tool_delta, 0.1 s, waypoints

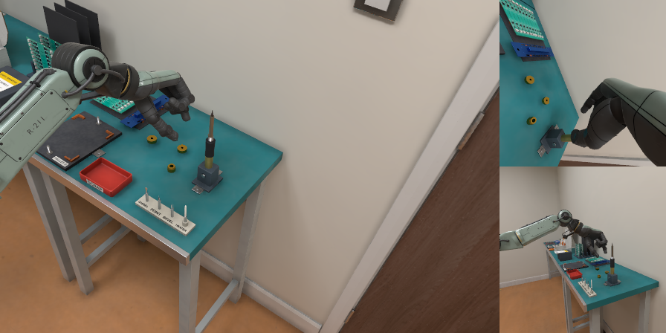R -89 550 694, 54 84 -5, 30 -13 95, 26, tips 20 25 149, 20 87 150, 8 53 90, -13 48 80. Camera 702, 9 69 72, 99 -13 0

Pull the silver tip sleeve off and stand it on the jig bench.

R485503491500495500488t500509500i501490500m500500500r500500500
